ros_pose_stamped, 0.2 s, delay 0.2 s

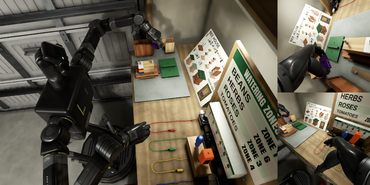R 367 -164 257, -19 46 -87, 92 39 0, 96, tips 15 -12 123, 21 106 124, 4 106 125, -13 107 122, -28 104 102. L 452 512 163, 10 15 -98, -84 54 0, 50, tips 15 -14 125, 23 -79 126, 6 -79 125, -10 -42 56, -22 -42 51. Base. Camera 486 -492 1015, -12 57 -81, 99 7 -9
right_pose: {position: {x: 0.3665, y: -0.1640, z: 0.2573}, orientation: {x: -0.533, y: -0.806, z: -0.144, w: 0.215}}
right_gripper: {position: 0.0960}
right_thumb: {thumb_x: 0.0150, thumb_y: -0.0121, thumb_z: 0.1231}
right_index: {index_x: 0.0211, index_y: 0.1057, index_z: 0.1242}
right_middle: {middle_x: 0.0040, middle_y: 0.1063, middle_z: 0.1253}
right_ring: {ring_x: -0.0125, ring_y: 0.1067, ring_z: 0.1216}
right_little: {little_x: -0.0281, little_y: 0.1044, little_z: 0.1022}
left_pose: {position: {x: 0.4522, y: 0.5124, z: 0.1632}, orientation: {x: -0.479, y: 0.873, z: 0.041, w: 0.077}}
left_gripper: {position: 0.0498}
left_thumb: {thumb_x: 0.0154, thumb_y: -0.0143, thumb_z: 0.1245}
left_index: {index_x: 0.0232, index_y: -0.0791, index_z: 0.1255}
left_middle: {middle_x: 0.0056, middle_y: -0.0791, middle_z: 0.1254}
left_ring: {ring_x: -0.0104, ring_y: -0.0423, ring_z: 0.0558}
left_little: {little_x: -0.0220, little_y: -0.0418, little_z: 0.0508}
base: {forward: 0.0000, left: 0.0000, turn_left: 0.000}

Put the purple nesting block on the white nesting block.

right_pose: {position: {x: 0.3668, y: -0.1642, z: 0.2573}, orientation: {x: -0.533, y: -0.806, z: -0.144, w: 0.215}}
right_thumb: {thumb_x: 0.0149, thumb_y: -0.0120, thumb_z: 0.1231}
left_pose: {position: {x: 0.4316, y: 0.4884, z: 0.1783}, orientation: {x: -0.227, y: 0.970, z: 0.017, w: 0.083}}
left_gripper: {position: 0.0348}
left_thumb: {thumb_x: 0.0175, thumb_y: -0.0475, thumb_z: 0.1164}
left_index: {index_x: 0.0218, index_y: -0.0612, index_z: 0.1226}
left_middle: {middle_x: 0.0054, middle_y: -0.0613, middle_z: 0.1204}
left_ring: {ring_x: -0.0106, ring_y: -0.0425, ring_z: 0.0556}
left_little: {little_x: -0.0213, little_y: -0.0410, little_z: 0.0514}
base: {forward: -0.0001, left: 0.0001, turn_left: 0.000}
